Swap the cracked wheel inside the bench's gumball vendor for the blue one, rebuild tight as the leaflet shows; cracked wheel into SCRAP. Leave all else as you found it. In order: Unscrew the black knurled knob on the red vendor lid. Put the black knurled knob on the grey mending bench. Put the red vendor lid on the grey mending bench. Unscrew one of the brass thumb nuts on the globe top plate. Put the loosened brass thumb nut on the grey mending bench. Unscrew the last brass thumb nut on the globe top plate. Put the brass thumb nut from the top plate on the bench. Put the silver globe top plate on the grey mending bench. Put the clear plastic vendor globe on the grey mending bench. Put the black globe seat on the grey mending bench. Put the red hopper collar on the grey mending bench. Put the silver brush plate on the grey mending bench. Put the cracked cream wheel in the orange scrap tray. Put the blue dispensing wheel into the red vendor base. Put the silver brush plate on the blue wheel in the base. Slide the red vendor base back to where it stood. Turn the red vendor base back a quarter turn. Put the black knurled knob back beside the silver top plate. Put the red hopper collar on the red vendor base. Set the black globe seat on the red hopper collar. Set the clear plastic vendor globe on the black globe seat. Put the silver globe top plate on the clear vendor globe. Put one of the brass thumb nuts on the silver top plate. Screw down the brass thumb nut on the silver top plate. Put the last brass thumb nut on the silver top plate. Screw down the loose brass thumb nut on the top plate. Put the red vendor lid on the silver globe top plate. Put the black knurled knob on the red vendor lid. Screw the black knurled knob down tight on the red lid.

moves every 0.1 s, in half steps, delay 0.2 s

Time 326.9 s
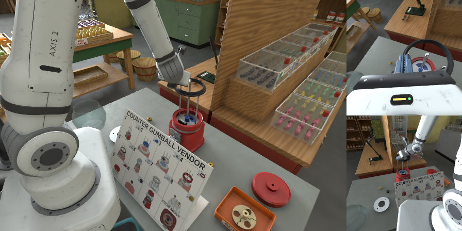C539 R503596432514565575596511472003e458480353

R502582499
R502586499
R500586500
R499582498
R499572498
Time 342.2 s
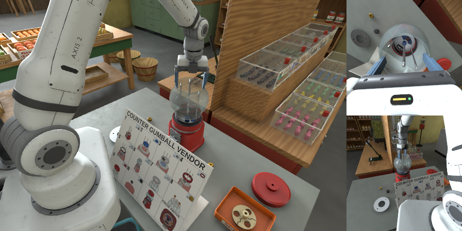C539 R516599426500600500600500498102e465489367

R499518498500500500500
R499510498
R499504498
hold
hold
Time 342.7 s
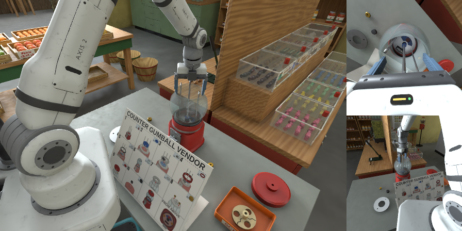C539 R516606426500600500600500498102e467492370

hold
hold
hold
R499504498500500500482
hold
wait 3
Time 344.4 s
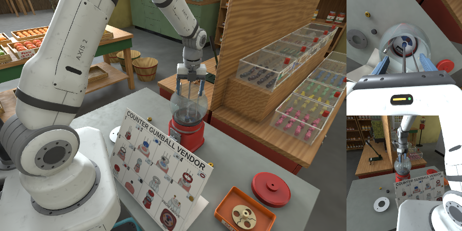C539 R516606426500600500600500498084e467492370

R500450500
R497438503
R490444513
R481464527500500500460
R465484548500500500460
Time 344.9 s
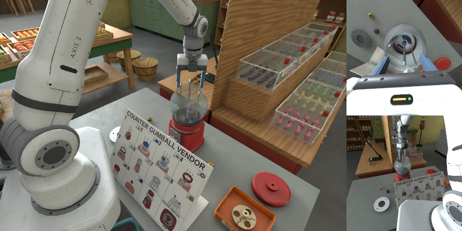C539 R516595426500600500600500497084e464489367

R451496568500500500460
R440500580
R435502584500500500460
R428510579501500502460
R425520572501500502468
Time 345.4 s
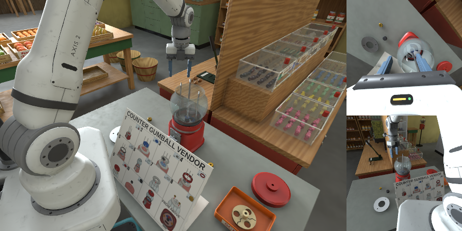C539 R504592442501600500600499498061e460490372

R420534555
R418550536500502500500
R421564512
R425572493
R431576477
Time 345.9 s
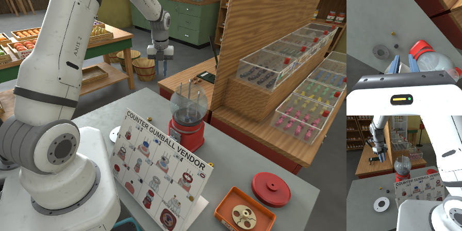C539 R483601457500600499600499497025e453495383

R434578469
R436578468
R436578468
R437580467500502500500
R436580468
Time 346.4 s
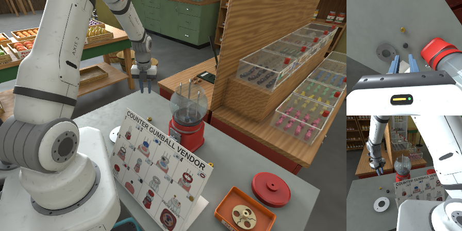C539 R464622451500600500600500497025e447497388

R437578469
R436578468
R437578467
R439578468
R441574471501502502500
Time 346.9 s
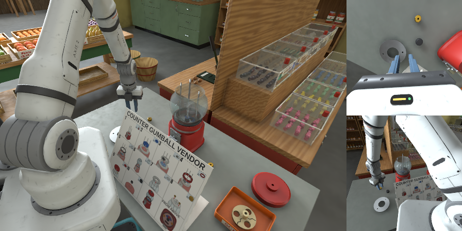C539 R447644443500600500600500496025e440504397

R445566473
R462546480
R477528488
R489512493500500500500
hold
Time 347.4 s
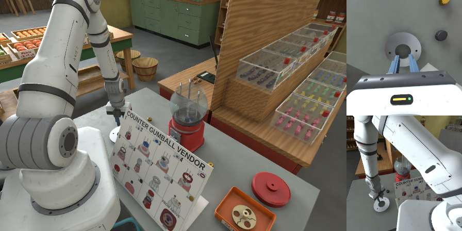C539 R434661436500600500600500495025e432514406

hold
hold
R501500502
hold
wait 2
R500510500
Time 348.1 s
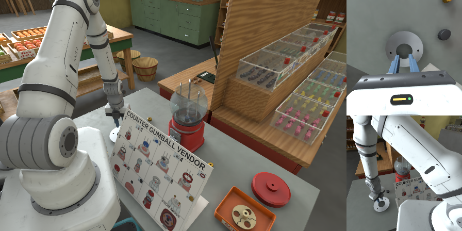C539 R433662436500600500600500495025e431515407

R499522498
R500540497
R500550497
R502548499
R500540500
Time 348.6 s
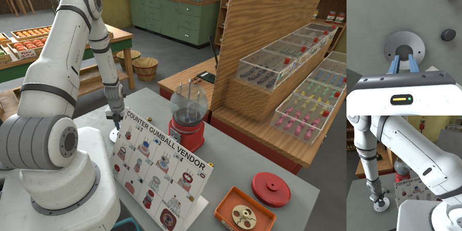C539 R433668435500600500600500495025e432519410

R500528500
R500520500500500500525
R500512500
hold
R500502500
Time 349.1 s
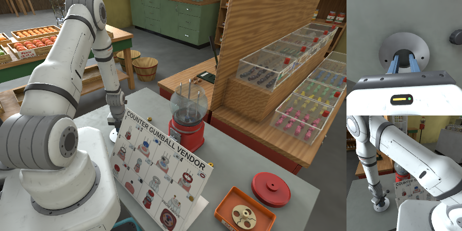C539 R433677436500600500600500495032e432528414

hold
hold
hold
hold
hold
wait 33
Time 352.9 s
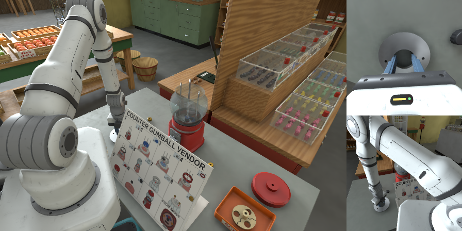C539 R433677436500600500600500495040e432528415

hold
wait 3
R500488500
R503472500
R510446502500504500500
R522426505500508500500
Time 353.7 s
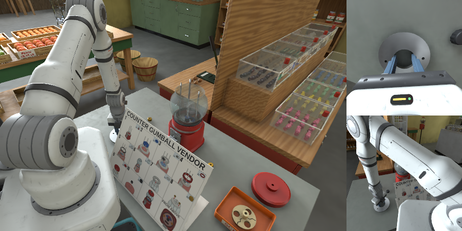C539 R433676435500600500600500495040e432528414

R535412507500510500500
R545408509500514500500
R549406511500516500500
R550406510500516500500
R549404511500516500500
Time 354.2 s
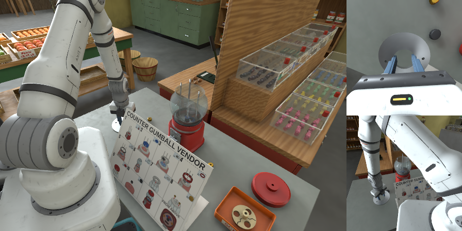C539 R440657437500600500599500487040e436512404

R547406509500516500500
R549406511500516500500
R549406511500516500500
R549406511500516500500
R550406510500516500500
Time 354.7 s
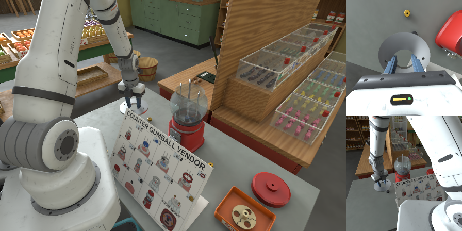C539 R453632439500600500596500472040e442496389

R550406510500516500500
R549406511499516498500
R550406510499516498500
R552408508500516500500
R559414502500518500500
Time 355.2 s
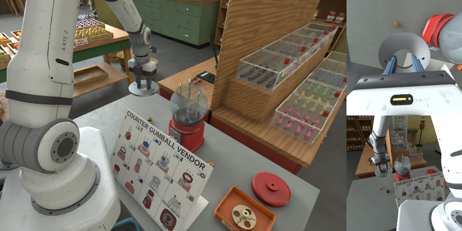C539 R467606442500600500591500458040e445487376

R570424493500520500500
R581438484500520500500
R589454472500518500500
R594472462500518500500
R593486455502518499500
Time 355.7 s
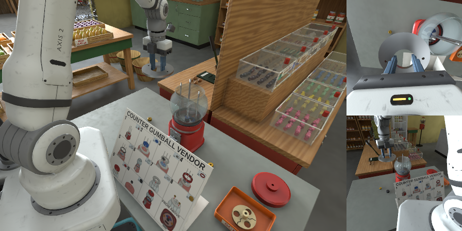C539 R485585441500600500582500443040e449483367

R592494453500516497500
R586498456499514498500
R568506466500512500500
R547520475500508500500
R524542485
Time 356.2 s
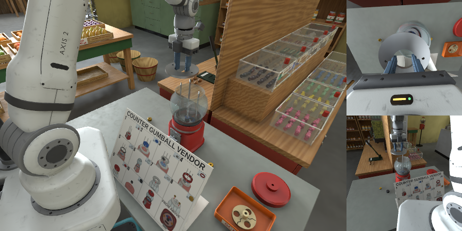C539 R509581429500600500572500431040e458484363

R508560494
R502562499
R499552498
R499540498
R497530500
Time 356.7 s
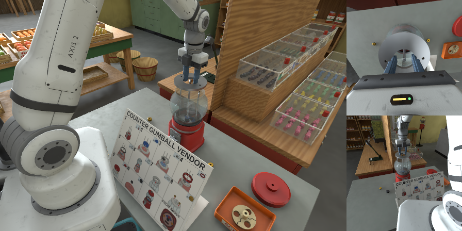C539 R516593426500600500570500428040e464488366

R498522501
R499518498
R499510498
R499502498500502500500
hold
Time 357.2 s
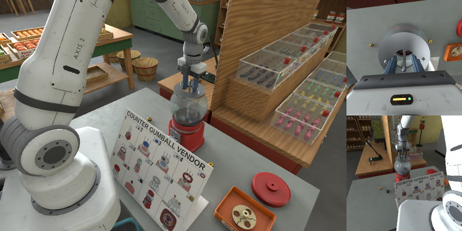C539 R516602426500600500570500428040e466490369

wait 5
R500502500500500500490
R500502500500500500490
R500502500500500500490
R500502500500500500490
R499500498500500500494
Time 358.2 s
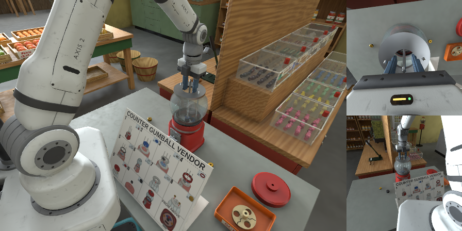C539 R516602426500600500569500428037e466490369

hold
hold
hold
R500486500
R500472500
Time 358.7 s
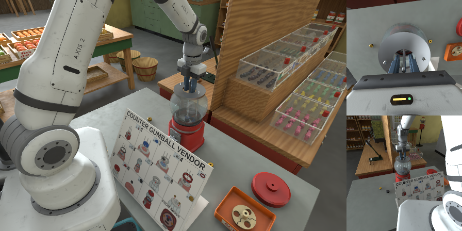C539 R516602426500600500569500428024e466490369

R500446500
R500428500
R502424499
R506436492500500500511
R521454472500502500500
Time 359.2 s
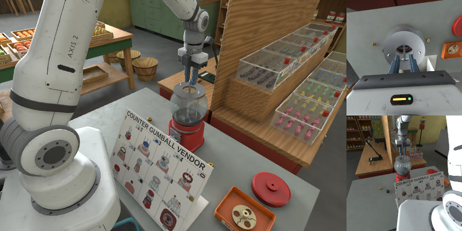C539 R516590425500600500569500428024e463487365

R534470450500504500500
R547474431500504500500
R553476421500506500500
R556482415500508500500
R556492415500508500500
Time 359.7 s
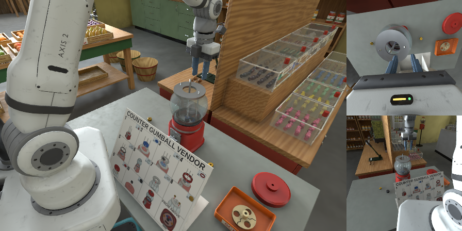C539 R524579414500600500567500426035e462483357

R551514425500506500500
R544540434497508500500
R532568452497508500500
R522588468500508500500
R513600481500508500500
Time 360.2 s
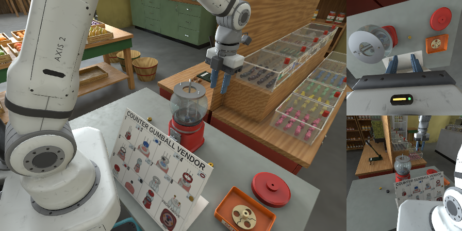C539 R537583393500600500561500421035e467483349

R505602488499506498500
R503602492499506498500
R503602492500506500500
R503604492500506500500
R505604493502506499500
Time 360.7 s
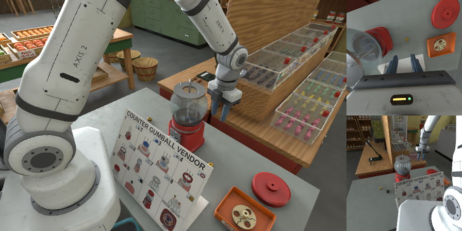C539 R540610389500600500556500417035e478490354

R502602493500506497500
R503602492499506498500
R503602492500506500500
R505602493500508500500
R502594493502506499500
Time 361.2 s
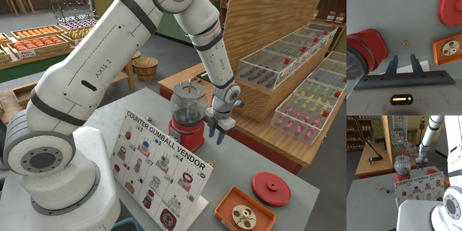C539 R541639387500600500552500414035e492504360

R503582495502504499500
R503558495500504500500
R502536496
R499516498
hold
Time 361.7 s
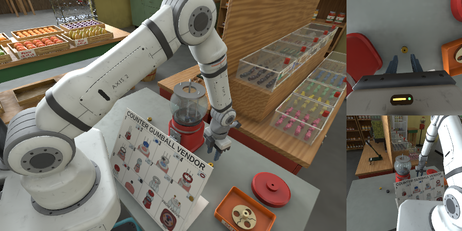C539 R543660386499600500548500412035e503520365

hold
hold
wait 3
R500510500
R500522500
R502540499
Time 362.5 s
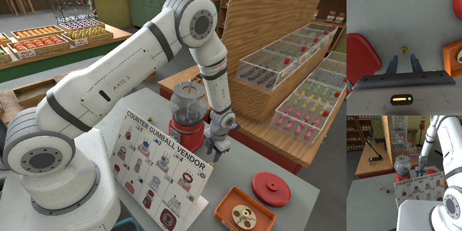C539 R542662386500600500548500412035e504521365

R502550499
R499548498
R500540500
R499530498
R500524500
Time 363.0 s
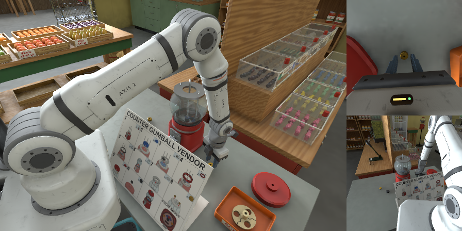C539 R543673386499600500548500412035e508530367

R500512500
hold
hold
R500498500500500500465
hold
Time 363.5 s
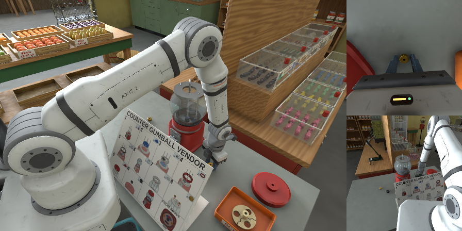C539 R542677386500600500548500412035e510534368

hold
hold
hold
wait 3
R500486500
R500470500500498500500
